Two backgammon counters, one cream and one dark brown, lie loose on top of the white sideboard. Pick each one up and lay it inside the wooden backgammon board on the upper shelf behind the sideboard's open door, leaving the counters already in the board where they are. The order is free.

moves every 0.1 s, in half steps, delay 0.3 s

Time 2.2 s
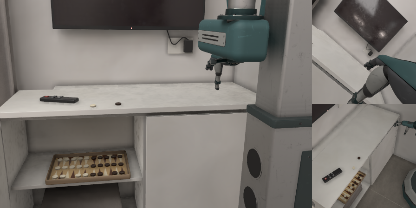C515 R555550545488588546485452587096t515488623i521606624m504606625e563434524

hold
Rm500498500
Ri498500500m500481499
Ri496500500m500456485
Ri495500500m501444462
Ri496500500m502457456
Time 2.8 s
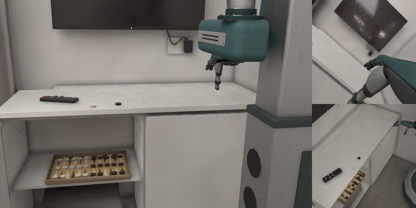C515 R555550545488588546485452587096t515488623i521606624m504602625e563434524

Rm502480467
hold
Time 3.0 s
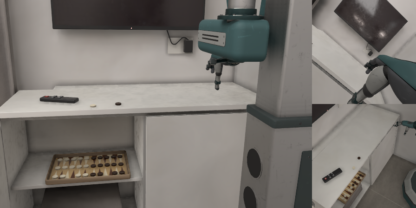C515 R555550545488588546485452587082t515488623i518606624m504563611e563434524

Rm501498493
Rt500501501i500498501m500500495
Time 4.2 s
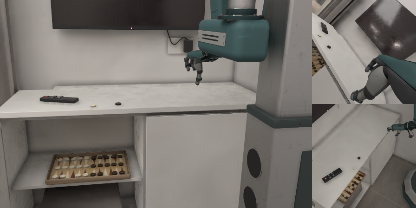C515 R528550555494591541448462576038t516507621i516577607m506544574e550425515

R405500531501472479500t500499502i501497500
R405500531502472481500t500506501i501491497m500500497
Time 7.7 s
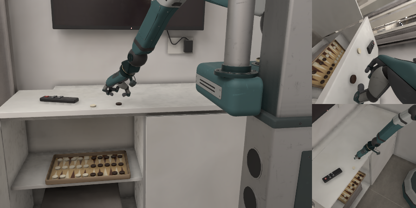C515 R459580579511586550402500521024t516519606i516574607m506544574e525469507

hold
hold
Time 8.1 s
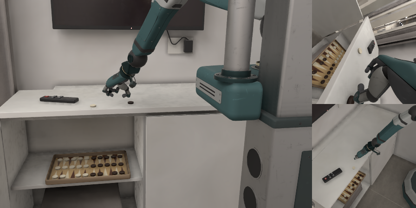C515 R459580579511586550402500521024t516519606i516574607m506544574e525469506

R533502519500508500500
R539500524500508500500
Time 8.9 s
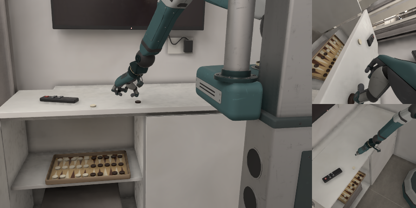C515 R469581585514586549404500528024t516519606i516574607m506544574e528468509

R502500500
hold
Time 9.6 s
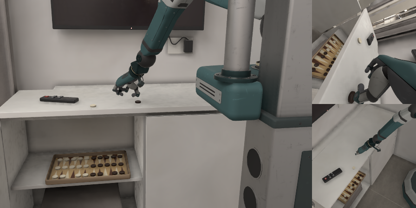C515 R470581585514586549404500528024t516519606i516574607m506544574e529468509

R542500521500508500500
R532500515500506500500
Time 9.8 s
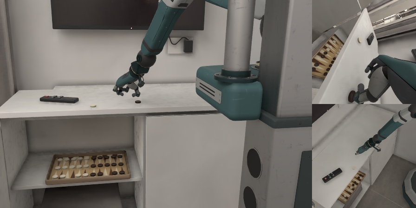C515 R472581586515586549404500529024t516519606i516574607m506544574e530467511

R521498509500504500500
hold
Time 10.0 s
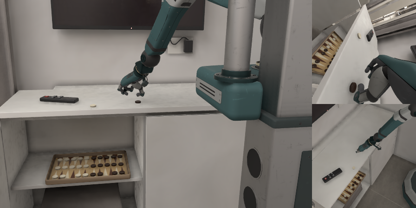C515 R478581589517586548405500533024t516519606i516574607m506544574e532467512

hold
hold
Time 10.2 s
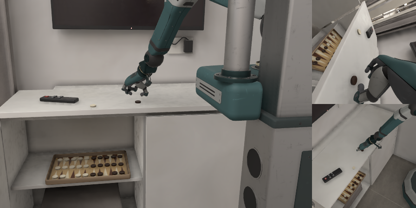C515 R480581590517586548406500534024t516519606i516574607m506544574e533466512

hold
hold
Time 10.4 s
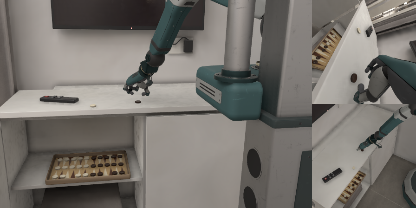C515 R481581590517586548406500534024t516519606i516574607m506544574e533466512

R500516502
R500532502
R500538500
R500532500
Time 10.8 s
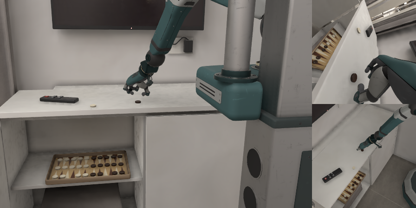C515 R481581590517586548406500534024t516519606i516574607m506544574e533467513

R500524500
R500516500
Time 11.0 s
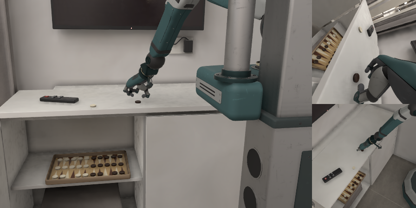C515 R481585591517586548406500534024t516519606i516574607m506544574e532470514

hold
hold
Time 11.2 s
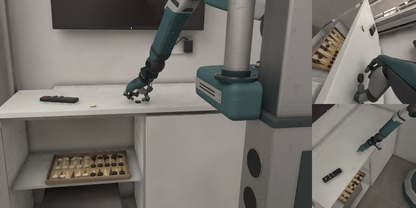C515 R481588591517586548406500534024t516519606i516574607m506544574e532473514

Rt501500500i500500501
hold
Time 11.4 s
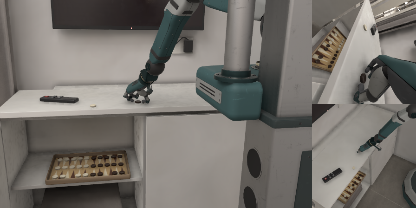C515 R481589591517586548406500534024t516519606i517574607m506544574e532473515

hold
Rt501511501i501489501
Rt501511500
R502506500i501488500
Rt501506500i501495500
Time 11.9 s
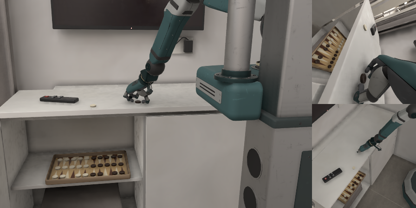C515 R480589591517586548406499534022t517521606i517572608m506544574e532473514

Rt499496499i500499499
Rt500497498i501497498m500500498
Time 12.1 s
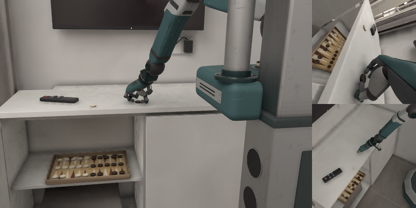C515 R480589591517586548406499534012t517528607i517566608m506544574e532473514

Rt500499498i501495497m500500497
Ri501495499m500500497
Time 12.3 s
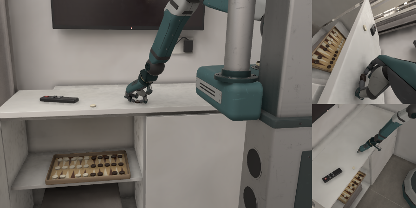C515 R480589591517586548406499534012t517528607i517565608m506544574e532473514

Rm500500497
Rt500503500i500495500m500500497
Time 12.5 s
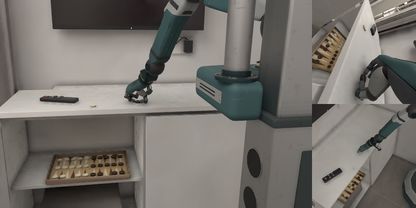C515 R480589591517586548406499534014t517525606i518564607m506544574e532473514

Rm500500497
Ri501495499m500500497
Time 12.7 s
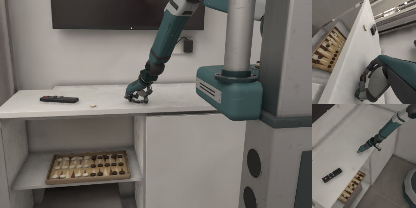C515 R480589591517586548406499534013t517526606i518564606m506544572e532473514

Rm500500497
R502498500
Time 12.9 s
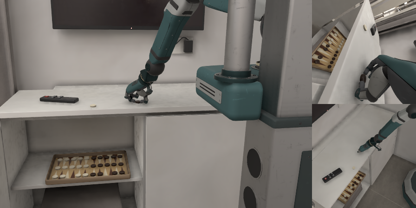C515 R480589591517586548406499534012t517526606i518564607m506544569e532473514

R501486498m500500497
R500472498t500500499i500496499
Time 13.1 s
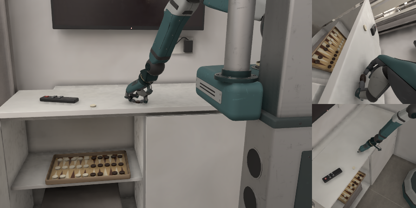C515 R480589591517586548406500534012t517527607i518564608m506544567e532473514

R499466496t500499499i500497499m500501499
R499472496m500500501
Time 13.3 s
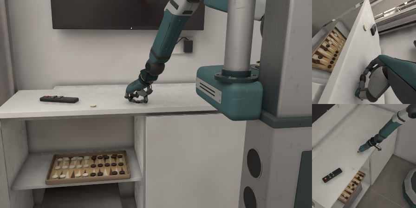C515 R480588590517586548406500534012t517527607i518564608m506544566e532472514

R500482498t500500499m500500502
R500490500t500501499m500500502
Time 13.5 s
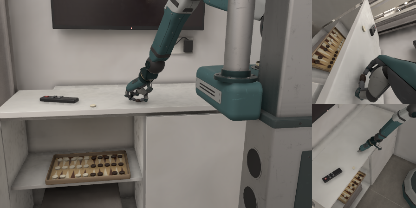C515 R480584590517586548406500534013t517526607i518563608m506544565e533469513

hold
hold
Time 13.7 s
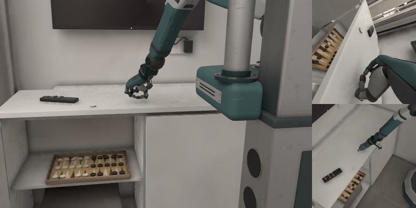C515 R480582590517586548406500534013t517525606i518563608m506544566e533467512

R484498483501494498500
R465498465501488498500
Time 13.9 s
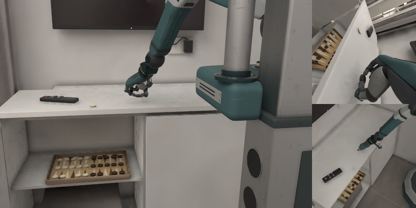C515 R480582590517586548406500534013t517525606i518563608m506544567e533467512

R449498448504484499500
R438498439504482499500
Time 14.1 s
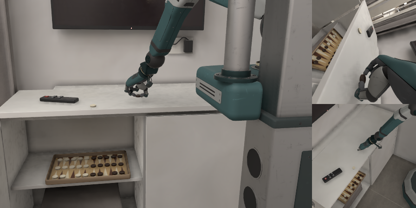C515 R479582588517586549405500532013t517525606i518563608m506544567e532467512

R432496432506480499500
R432498430506480501500
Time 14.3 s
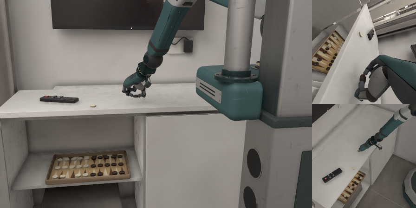C515 R475581585515585550404501528013t517525606i518563608m506544567e530466509

R430498430504480501500
R430498430504480499500
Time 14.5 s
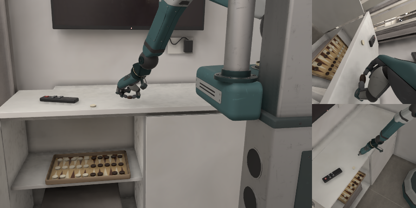C515 R468581578512584552402501521013t517525606i518563608m506544567e526465506

R430498428506478499500
R432498430506480501500
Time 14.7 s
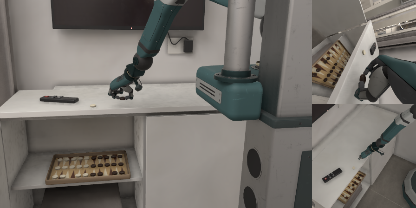C515 R459581569507583556401500512013t517525606i518563608m506544567e523465502

R443498440504484501500
R454498451502486500500
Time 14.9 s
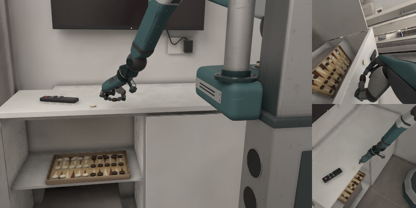C515 R453580563504582557400500506013t517525606i518563608m506544567e520465499

R467498467502490500500
R481500482t500502500i501497499m500500501
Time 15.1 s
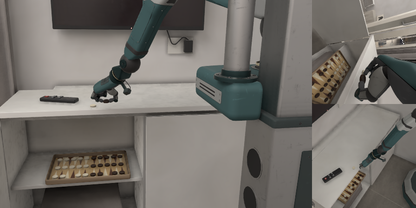C515 R444580555499580559400500497013t517525606i518563608m506544567e517466496

R491500490
hold
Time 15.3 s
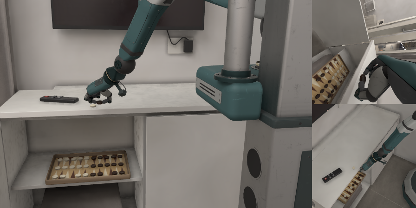C515 R441580551497580560400501493013t517525606i518563608m506544567e515466494

hold
hold
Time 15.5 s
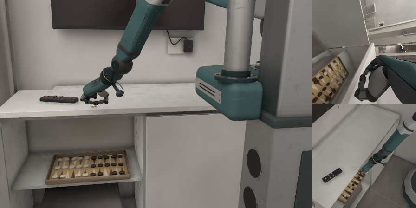C515 R440580550496580560400501493013t517526607i518563608m506544567e515466493

hold
R500504500
